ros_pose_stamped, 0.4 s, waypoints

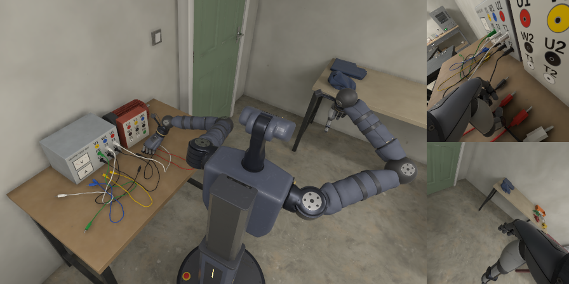R 506 -186 397, 0 0 -100, 100 0 0, 96, tips 15 -12 123, 21 106 124, 4 106 125, -13 107 122, -28 104 102. L 208 637 12, 4 20 -98, 98 -20 0, 8, tips 18 -31 107, 18 -64 108, 6 -44 74, -10 -40 66, -21 -39 59. Base. Camera -583 -149 1107, 66 32 -68, 49 -87 7
right_pose: {position: {x: 0.5057, y: -0.1860, z: 0.3967}, orientation: {x: -0.707, y: -0.707, z: 0.000, w: 0.001}}
right_gripper: {position: 0.0960}
right_thumb: {thumb_x: 0.0149, thumb_y: -0.0121, thumb_z: 0.1231}
right_index: {index_x: 0.0211, index_y: 0.1057, index_z: 0.1242}
right_middle: {middle_x: 0.0039, middle_y: 0.1063, middle_z: 0.1253}
right_ring: {ring_x: -0.0125, ring_y: 0.1067, ring_z: 0.1216}
right_little: {little_x: -0.0281, little_y: 0.1044, little_z: 0.1022}
left_pose: {position: {x: 0.2077, y: 0.6371, z: 0.0119}, orientation: {x: -0.770, y: -0.631, z: -0.078, w: 0.065}}
left_gripper: {position: 0.0081}
left_thumb: {thumb_x: 0.0175, thumb_y: -0.0306, thumb_z: 0.1069}
left_index: {index_x: 0.0177, index_y: -0.0636, index_z: 0.1082}
left_middle: {middle_x: 0.0065, middle_y: -0.0438, middle_z: 0.0739}
left_ring: {ring_x: -0.0098, ring_y: -0.0402, ring_z: 0.0660}
left_little: {little_x: -0.0213, little_y: -0.0392, little_z: 0.0595}
base: {forward: 0.0000, left: 0.0000, turn_left: 0.000}

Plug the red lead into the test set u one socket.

right_pose: {position: {x: 0.5056, y: -0.1859, z: 0.3968}, orientation: {x: -0.707, y: -0.707, z: 0.000, w: 0.001}}
right_thumb: {thumb_x: 0.0149, thumb_y: -0.0120, thumb_z: 0.1231}
left_pose: {position: {x: 0.2074, y: 0.6400, z: -0.0044}, orientation: {x: -0.787, y: -0.609, z: -0.080, w: 0.062}}
left_thumb: {thumb_x: 0.0176, thumb_y: -0.0304, thumb_z: 0.1068}
left_index: {index_x: 0.0177, index_y: -0.0636, index_z: 0.1081}
left_middle: {middle_x: 0.0065, middle_y: -0.0438, middle_z: 0.0740}
left_ring: {ring_x: -0.0099, ring_y: -0.0402, ring_z: 0.0658}
left_little: {little_x: -0.0207, little_y: -0.0388, little_z: 0.0587}
